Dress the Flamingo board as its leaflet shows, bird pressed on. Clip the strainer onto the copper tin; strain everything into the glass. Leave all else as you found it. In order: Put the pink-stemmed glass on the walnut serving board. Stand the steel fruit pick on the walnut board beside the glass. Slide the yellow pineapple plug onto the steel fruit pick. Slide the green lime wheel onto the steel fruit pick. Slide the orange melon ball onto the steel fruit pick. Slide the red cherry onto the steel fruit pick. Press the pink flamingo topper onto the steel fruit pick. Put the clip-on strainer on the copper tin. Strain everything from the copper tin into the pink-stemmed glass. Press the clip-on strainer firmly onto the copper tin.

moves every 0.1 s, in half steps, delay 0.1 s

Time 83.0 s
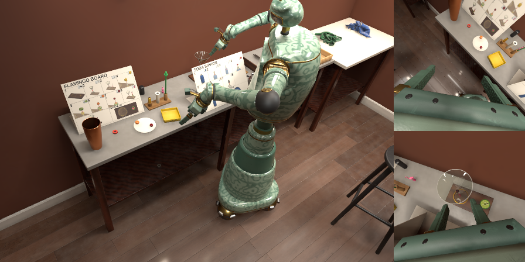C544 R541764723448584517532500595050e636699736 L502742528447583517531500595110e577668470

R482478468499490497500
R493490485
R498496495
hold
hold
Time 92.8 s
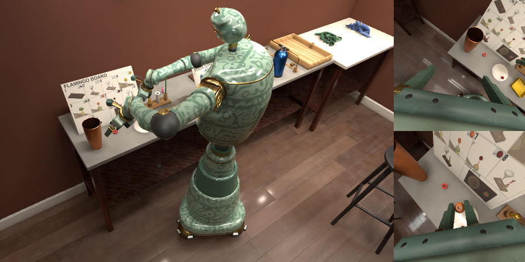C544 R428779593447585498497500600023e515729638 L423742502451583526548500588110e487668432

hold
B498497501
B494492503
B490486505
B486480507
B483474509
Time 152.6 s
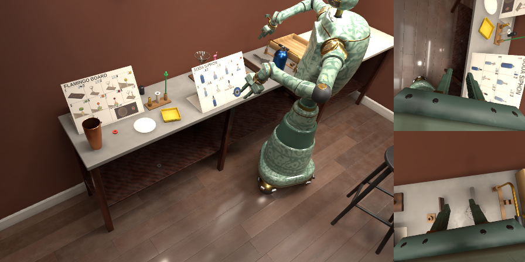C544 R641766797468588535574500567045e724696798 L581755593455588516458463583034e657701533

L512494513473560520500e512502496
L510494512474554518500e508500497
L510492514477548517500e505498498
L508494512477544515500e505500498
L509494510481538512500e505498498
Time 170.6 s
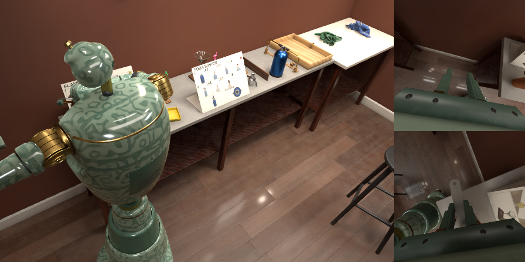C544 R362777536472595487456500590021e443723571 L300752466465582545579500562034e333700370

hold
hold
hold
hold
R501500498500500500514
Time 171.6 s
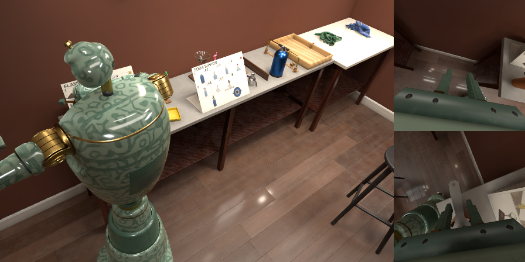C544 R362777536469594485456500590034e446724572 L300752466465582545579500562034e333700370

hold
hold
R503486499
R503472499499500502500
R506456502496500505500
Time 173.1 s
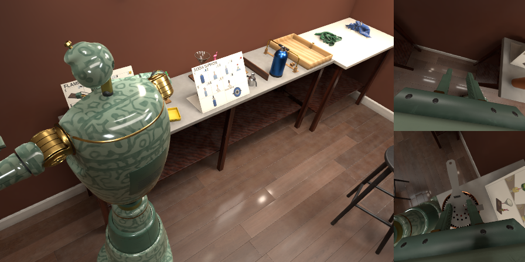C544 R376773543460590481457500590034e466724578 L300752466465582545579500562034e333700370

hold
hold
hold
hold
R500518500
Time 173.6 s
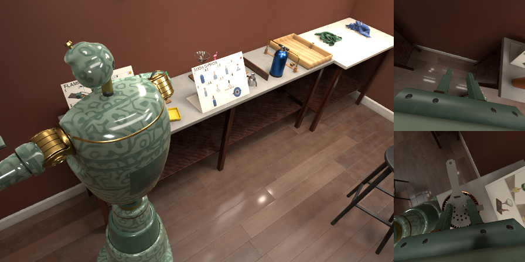C544 R376773543460590481457500590034e467724577 L301752465465582545579500562034e333700370

R498522499
R498524499
R500528500
hold
hold
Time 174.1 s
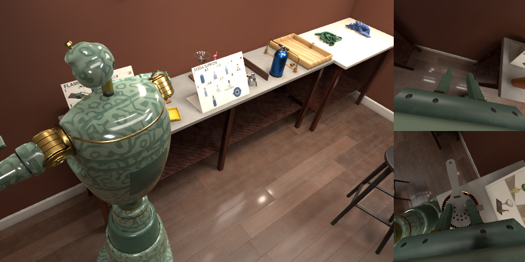C544 R376774543459589481457500590034e466725577 L301752465464582545579500562034e333700370

hold
hold
hold
R500514500 L507504509502502501540
R500500500 L519510518504504501540
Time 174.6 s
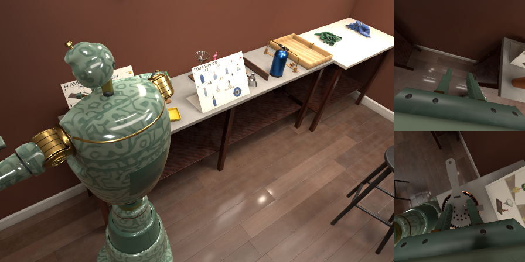C544 R376774543459589481457500590034e467725577 L301752465464582545579500562034e333700370

R505472504 L539518534507508503540
R515446510500504500500 L555524546511512504540
R545450528499514502500 L573532555515516506500
R575476545499524502500 L582536561515516506500
R590492557499528502500 L584536566517518506500
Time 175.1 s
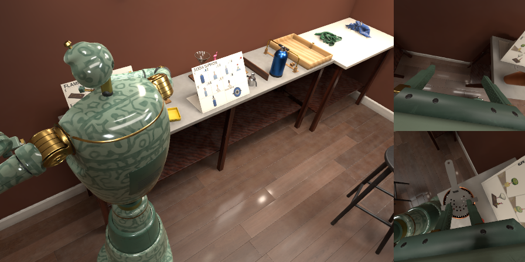C544 R382766547458589483463500593034e471720580 L314758476467576556584498554110e333708373

R591498558499530502500 L584536566517518506500
R591498560499530502500 L585538564517518506500
R591498558499530504500 L583536563517516506500
R593498559499530504500 L585536564517518506500
R591500558499528502500 L583536563517518506500e545578539
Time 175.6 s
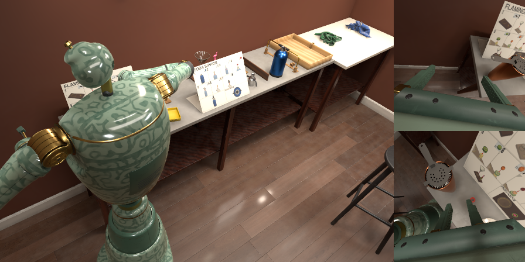C544 R406765562453588495489500599034e500709579 L335768493472565571592496539110e338730382

R593500561501530503500 L585538564517518506500e552574539
R591498558501530503500 L583538563518516504500e551566541
R585498553499526502500 L585538564518518504500e550560542
R572498547499522502500 L584538562515518506500e550554542
R553500535499518502500 L583538563515518506500
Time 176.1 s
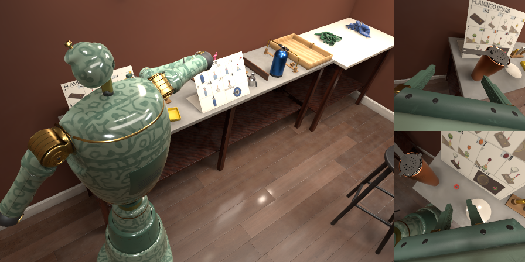C544 R429765577451587507513500599034e521690571 L358778510482553583597496523110e351748393

R535500522499512502500 L582538561517518506500
R516500508 L577536557515516506500
R506500502 L567530549513514505500
L547522535509510504500
L527514519506506502500
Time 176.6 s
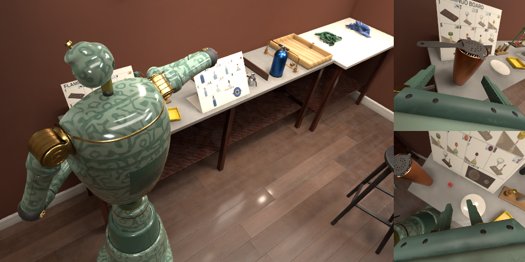C544 R435764581451586510520500598034e526683567 L377786525492541591600500509110e363758404

L512506507
L506504502
L502502501501502498500
hold
L498500499500500500500
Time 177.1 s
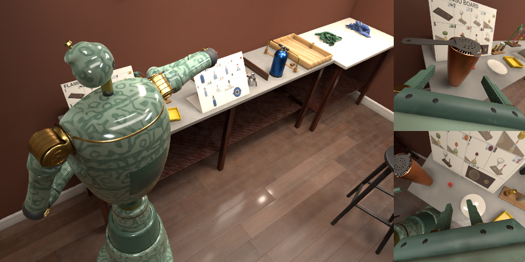C544 R435765581451586510520500598034e526683567 L380788527494539592600500507110e366760406

hold
hold
hold
hold
hold
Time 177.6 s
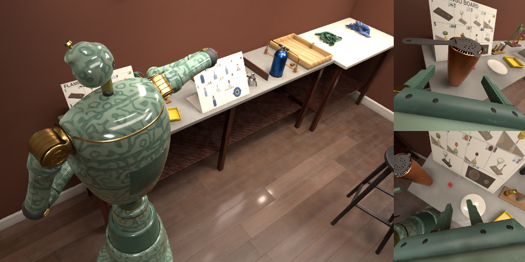C544 R435765581451586510520500598034e526683567 L380788527493539592600500507110e366760406

hold
R499500497
hold
hold
hold
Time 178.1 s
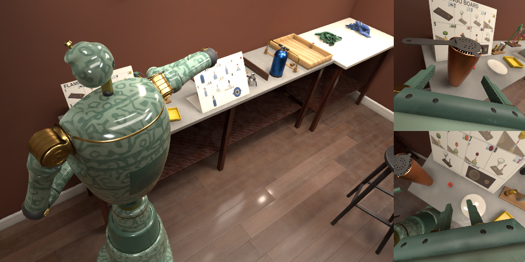C544 R435765580451586510520500598034e526684567 L380788527493539592600500507110e366760406

L500506511
L501514526
L501524548
L500532562
L498532568
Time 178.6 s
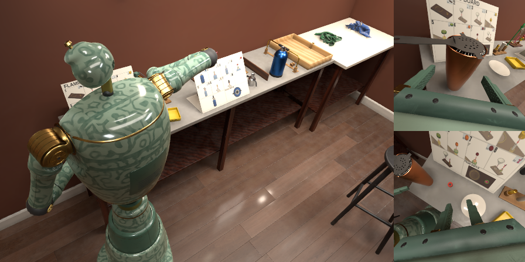C544 R435765580451586510520500598034e526684567 L380792534493539592600500507110e367761412

L497528565
R500500500 L498522551
L498516533
L498508516
hold
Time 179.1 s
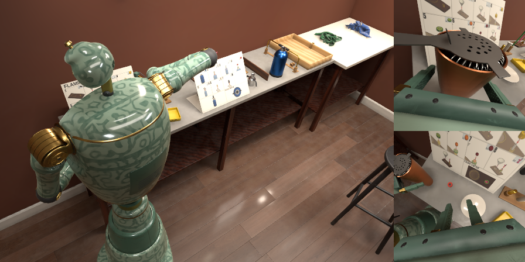C544 R435765581451586510520500598034e526684567 L380798547493539592600500507110e370762426

hold
hold
hold
L500500500500500500460
L500500500500500500460
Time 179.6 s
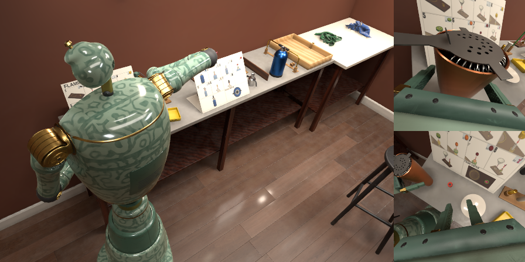C544 R435765581451586510520500598034e526684567 L380798547493539592600500507110e370762427

L500498500500500500460
L500498500500500500490
L500498500500500500490
L500498500500500500490
hold
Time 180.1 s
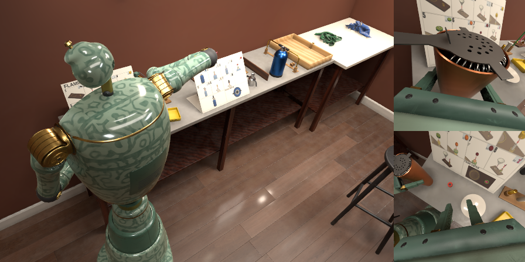C544 R435765581451586510520500598034e526684567 L380798547493539592600500507085e370762427

hold
hold
hold
hold
hold
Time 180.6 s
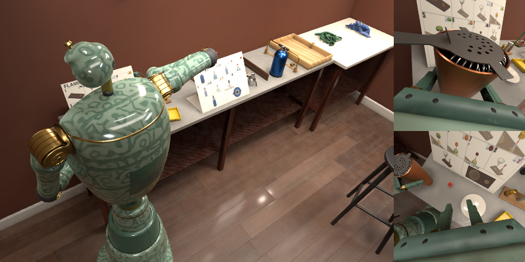C544 R435765581451586510520500598034e526684567 L380798547493539592600500507085e370762427

hold
L498496499
hold
hold
L501498498
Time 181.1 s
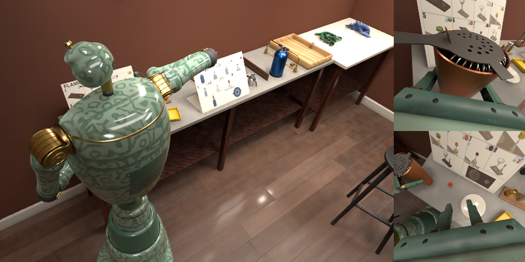C544 R435765581451586510520500598034e526684567 L379798547493539592600500507085e370762427

L501496498
L501486498
R498498499 L500474500e493498497
L500452500e484494496
L501430498e475490499
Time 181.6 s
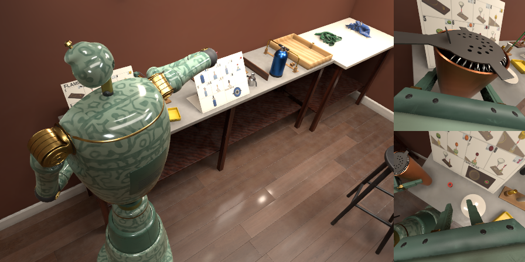C544 R435765581451586510520500598034e526684567 L379795547493540592600500507085e369761427

L503412499e468488501
L503402499e467486507
L502394501502502501500e470486512
L500390500e474486518
L500392500
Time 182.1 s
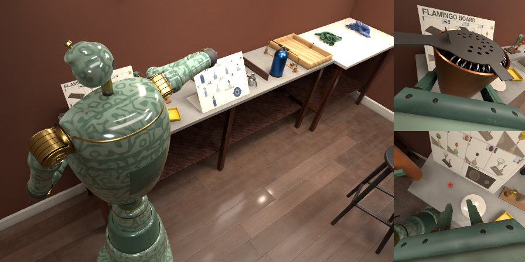C544 R435765581451586510520500598034e526684567 L379771547494540592600500507085e361758428

L500394500
L500400500
L500416500
L500436500e497492525
L500458500
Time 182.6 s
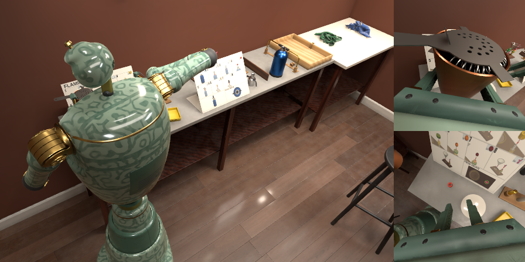C544 R435765581451586510520500598034e526684567 L379747547494539592600500507085e356754435

L502480501
L500492500
hold
hold
B500499499
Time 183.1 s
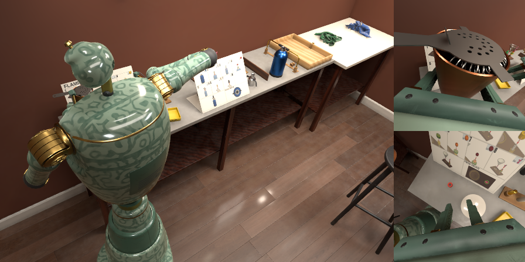C544 R435765581451586510520500598034e526684567 L379744547494539592600500507085e356754437

B500496497
B499491494
B498485490
B497480487
B497475484
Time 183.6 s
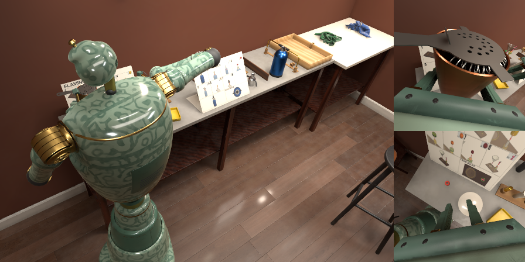C544 R441765584451587511522500597034e530684568 L384744551496539592600500504085e358754441

B497471481
B496467478
B495463476
B494460473
B494457471
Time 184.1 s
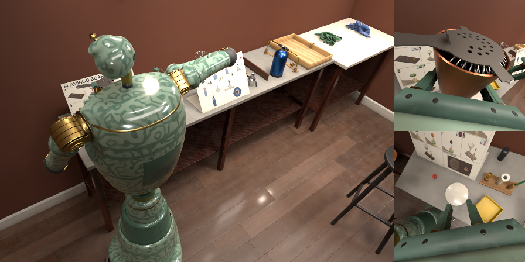C544 R463765594452587515530500595034e550684572 L405744566503539592600500497085e369754457

B494455470
B494453470
B494453469
B494453469
B493452468
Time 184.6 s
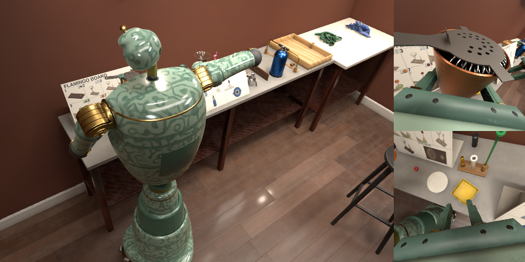C544 R497765606454586520540500592034e580684574 L436744585513539591599500486085e388754479

B493453469
B494454470
B495457472
B495459473
B495463475
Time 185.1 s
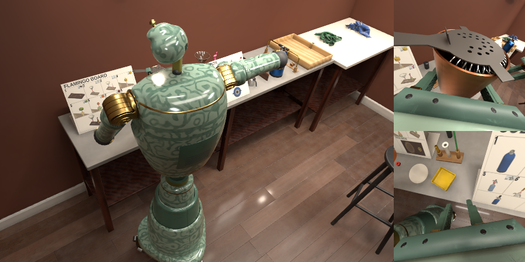C544 R531765614456586525550500587034e610684573 L468744600522539589597500475085e410754500

B495466477
B496469480
B497473483
B497479486
B498484489
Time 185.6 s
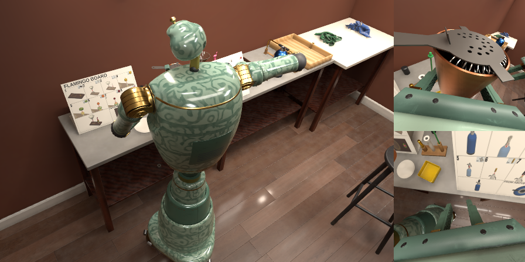C544 R555765617458586528556500583034e632684571 L491744608529539587595500468085e426754513

B499489493
B499494496
B501496497
B505492494
B510483488
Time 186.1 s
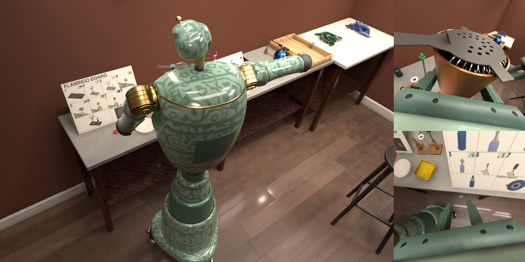C544 R561764618459586529558500582034e639684569 L497744609531539587594500466085e432754517

B515474481
B519466476
B522459471
B526452466
B529447462
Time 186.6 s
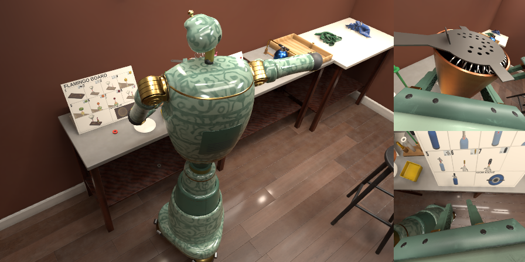C544 R582764629462587532564500577034e653684574 L517744626538539584591500459085e443754537

B530443459
B531441458
B532440457
B532440458
B531441459
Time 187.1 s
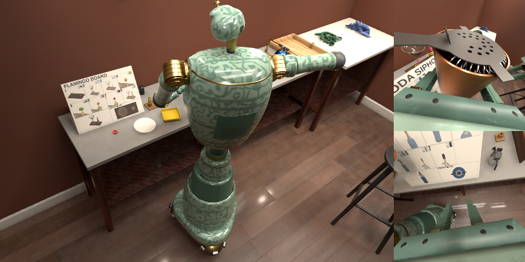C544 R621765644467586538575500566034e683684579 L557744651550539577584500445085e469754573

B530445461
B527450464
B524456468
B520463474
B516471479
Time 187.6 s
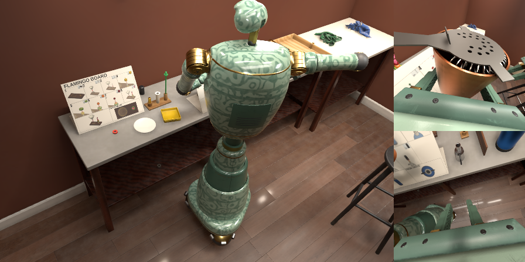C544 R658765653472586541583500556034e711684580 L595744668560539570576500435085e499754603

R497498497 B512479485
B507488492
hold
hold
hold
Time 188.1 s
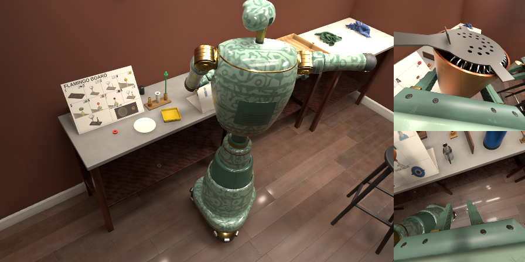C544 R668765654473586542585500553034e721684579 L606744672562539568574500432085e510754612

hold
hold
hold
hold
L491492501500498500500
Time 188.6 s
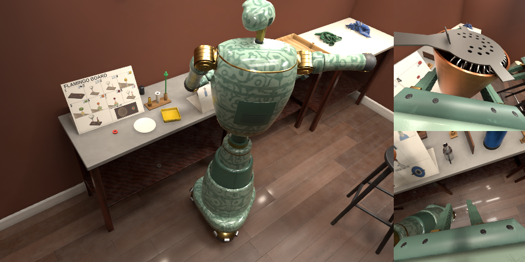C544 R668765654473586543585500553034e721684579 L606744672562539568574500432085e510754612

L483488504499498502500
L466480511500496506500
L451470516499492508500
L431458523498488510500
L418450529498486512500e473478522
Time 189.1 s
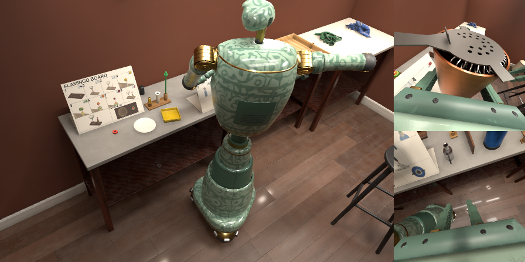C544 R668765654473586543585500553034e721684579 L598739674557543570576503436085e507752614

L409446532497484514500e469474525
L404446534497484514500e466468528
L399452536499484515500e459466525
L394460537498484516500e451464518
L392474538498482516500e446466507
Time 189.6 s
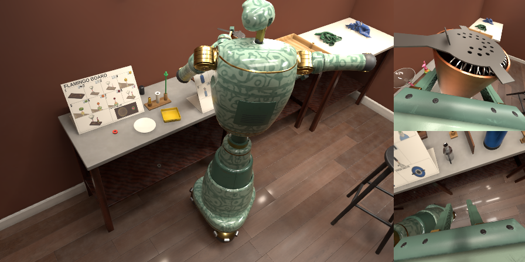C544 R668765654473586543585500553034e721684579 L574727683542551575583511446085e498745620

L390486537498482516500e441468497
L387500539498482516500e438474487
L390512537497484514500e441478480
L392524536497484514500e447484471
L395532535496484516500
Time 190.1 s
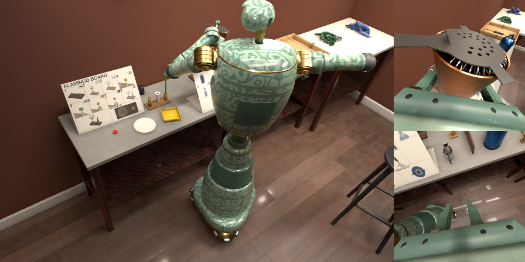C544 R668765654473586543585500553034e721684579 L545727693524557578588521458085e483737619

L398542532498482516500
L403552530498482516500
L408560529496484516500
L413566527497484514500e482504470
L415572526497484514500e489510472
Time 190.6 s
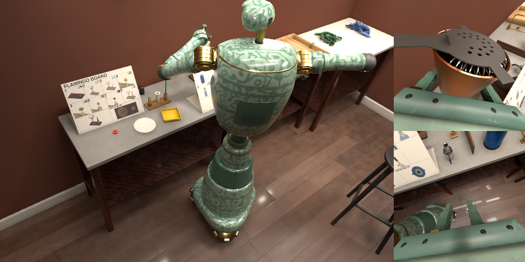C544 R668765654473586543585500553034e721684579 L520741702504562579590532470085e472735610

L419574523496484516500
L423572522497484514500
L426570521497484514500
L438560517498488512500
L452546514498490510500
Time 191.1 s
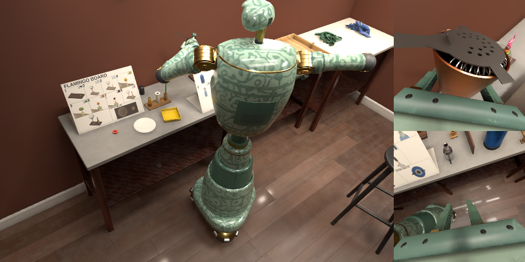C544 R668765654473586543585500553034e721684579 L499760708485563576589543482085e470736605

L469528508
L483516504500496504500
L493506502
L498502499
hold
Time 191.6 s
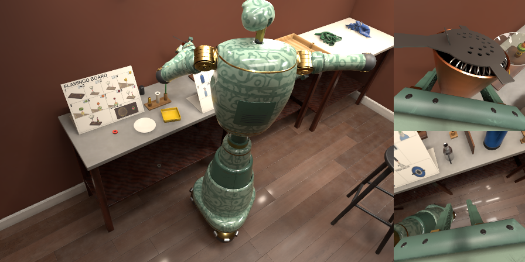C544 R668765654473586543585500553034e721684579 L493766711479563575587546485085e471737605

hold
hold
hold
hold
hold
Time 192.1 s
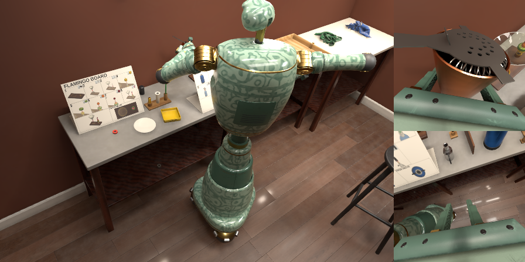C544 R668765654473586543585500553034e721684579 L493766710479563575587546485085e471737605

hold
L503496499
hold
hold
hold
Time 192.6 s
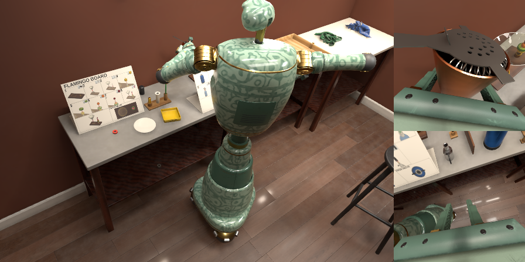C544 R668765654473587543585500553034e721684579 L493766710479563575587546485085e471737605

hold
hold
hold
hold
hold
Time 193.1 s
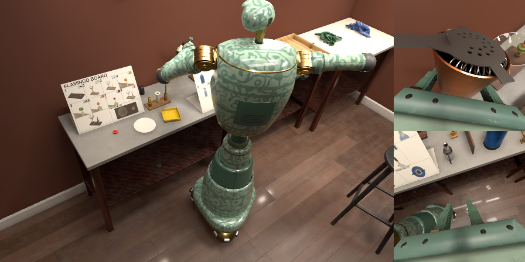C544 R668765654473586543585500553034e721684579 L493766710479563575587546485085e471737605

hold
hold
hold
hold
hold
